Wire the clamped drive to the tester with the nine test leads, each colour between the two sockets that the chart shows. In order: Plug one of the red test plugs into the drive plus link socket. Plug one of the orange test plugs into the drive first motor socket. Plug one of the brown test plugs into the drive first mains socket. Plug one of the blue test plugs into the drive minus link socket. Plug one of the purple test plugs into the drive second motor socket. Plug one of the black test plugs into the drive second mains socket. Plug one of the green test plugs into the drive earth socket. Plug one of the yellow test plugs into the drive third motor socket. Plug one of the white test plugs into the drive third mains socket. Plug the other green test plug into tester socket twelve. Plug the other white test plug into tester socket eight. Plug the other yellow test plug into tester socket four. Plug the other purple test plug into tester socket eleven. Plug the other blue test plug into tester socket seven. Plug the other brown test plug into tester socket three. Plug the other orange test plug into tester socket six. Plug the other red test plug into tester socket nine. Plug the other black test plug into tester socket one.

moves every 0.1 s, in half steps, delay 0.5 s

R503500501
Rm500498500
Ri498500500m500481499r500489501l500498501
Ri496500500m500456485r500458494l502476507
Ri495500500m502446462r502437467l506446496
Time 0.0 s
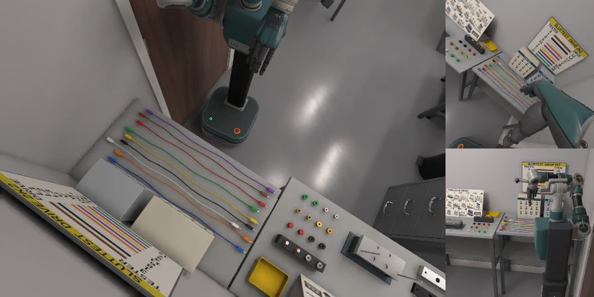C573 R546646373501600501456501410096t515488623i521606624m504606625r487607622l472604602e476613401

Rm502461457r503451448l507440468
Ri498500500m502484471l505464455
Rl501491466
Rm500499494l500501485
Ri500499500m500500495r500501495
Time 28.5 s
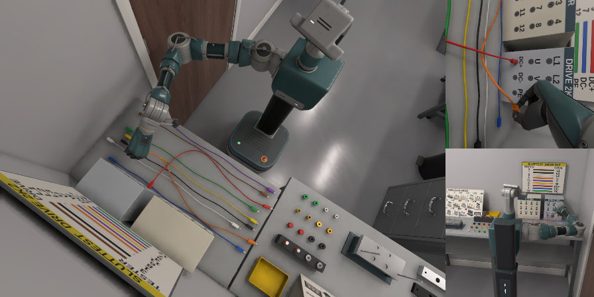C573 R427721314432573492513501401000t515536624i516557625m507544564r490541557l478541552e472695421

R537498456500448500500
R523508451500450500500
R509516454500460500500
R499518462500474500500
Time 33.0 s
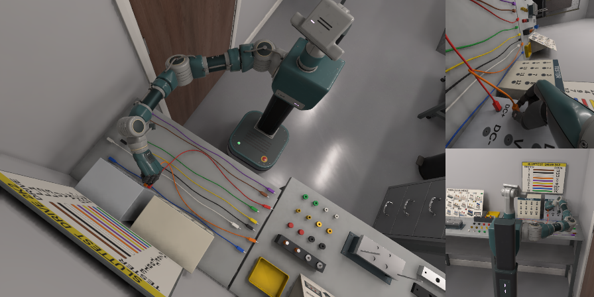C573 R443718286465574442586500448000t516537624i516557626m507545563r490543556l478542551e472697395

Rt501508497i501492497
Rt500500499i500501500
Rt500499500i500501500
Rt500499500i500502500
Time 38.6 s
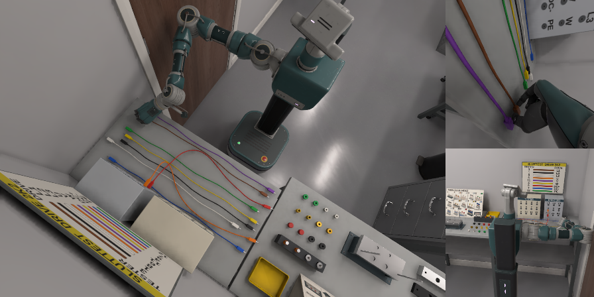C573 R425745367443573538445500416005t515533623i516561624m506544573r490540565l479539559e481690449

Ri500502501r499501499l500501499
Rt501502500i500501500m500500501r499501501l500501501
R503502503t502510497i501493498
R503500503t503519493i503483494m500500501r500501500l500501500
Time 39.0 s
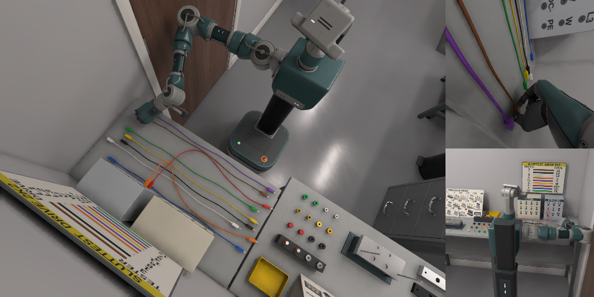C573 R424745367443573538445500416001t515536623i516559624m506544569r490540561l479540555e480690449

Rt503523490i504478490m500500497r500501498l500501498
R503500503t503521491i504478489r500501497
Rt503521491i504476489m500500497l500500498
Rm500501498r500501498l500500498
Rt505521491m500501498r500501498
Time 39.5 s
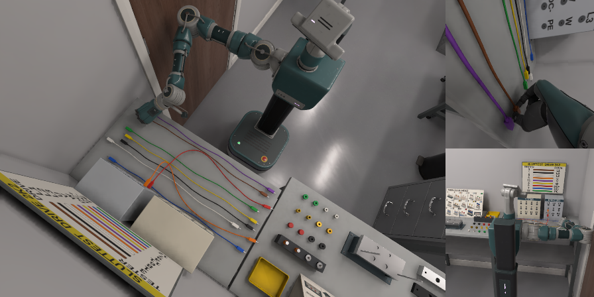C573 R425745367443573538445500416002t515535623i516559624m506544568r490541560l479540555e480690449

R503498500
R503492500
R504480498
R508460491499492501500t503515495i503484494
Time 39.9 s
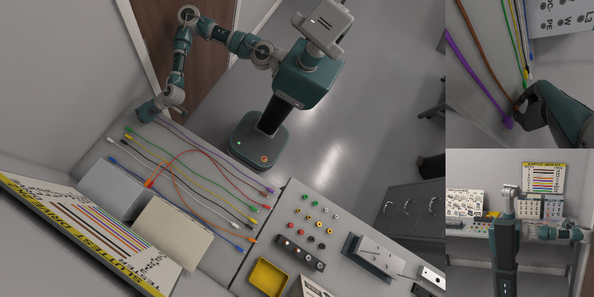C573 R425744367443573537445500416000t514537622i518558624m506544565r490542558l478541553e481690449

R513446479499482501500t502508498i502492497
R519434464500470500500
R527428449500460500500i501491497
R531426439500454500500t502511497i501490497
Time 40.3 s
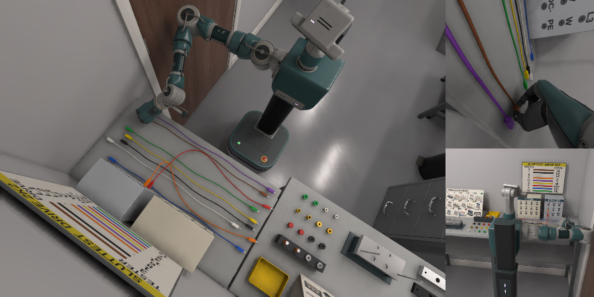C573 R425744367443573538445500416000t515537623i516558624m507545563r490543556l478541551e481690449

R533428433500450500500t502513495i502487495
R533434427500448500500t502516494i502484494
R533440425500446500500t502518493i503481492
R535446422500446500500t502520492i503479491
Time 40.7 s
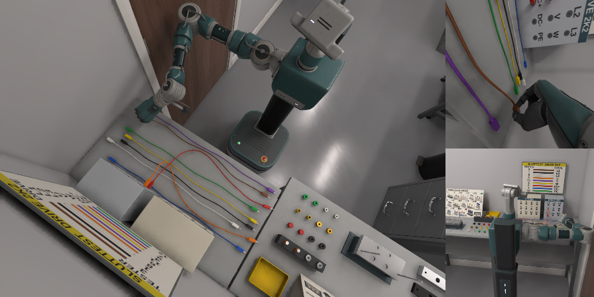C573 R427734362439573530456500410001t516535623i517558624m507545563r490543556l478541551e481688451

R537450420499448501500t503523490i504477489
R535454419499448501500
R535454416500448500500t508522490i495477488
R535458416500448500500t511523490e476488430
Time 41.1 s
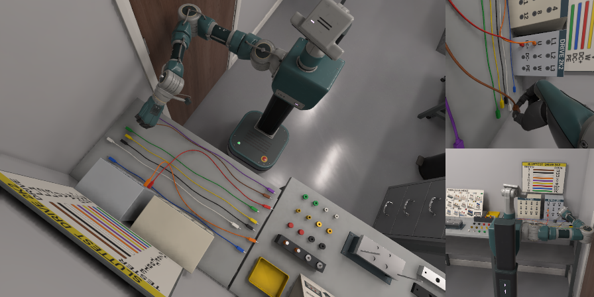C573 R433719347432573507491500400000t516536623i516558624m507545563r490543556l478541551e480688448

R534462415500448500500t512524490i502477489
R528470418499448501500
R523484421500450500500
R513496428500456500500
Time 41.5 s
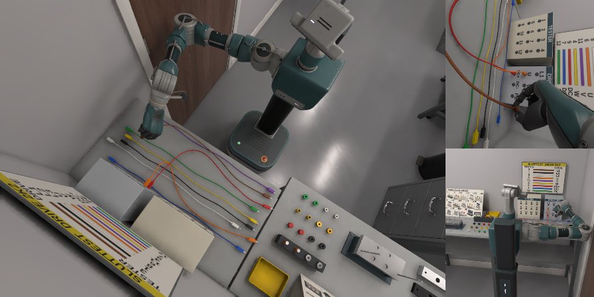C573 R440709328435573480530500404000t510538622i521557624m506545563r490543556l478541551e476690438

R506508436499464501500
R499518450499474501500t502525489
R495518463499484501500t501522491i503480491
R494512476499492501500t500514495i501487495l500501499
